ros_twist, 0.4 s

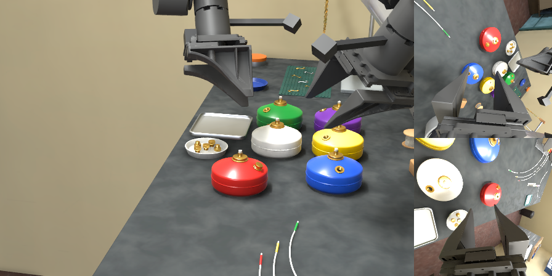R 407 -46 113, -17 58 -80, -20 77 60, 45. L 294 104 149, 44 -28 -85, 46 -75 48, 55. Camera 342 1004 454, 11 -92 -37, -99 -13 1

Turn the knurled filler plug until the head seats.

finished: true
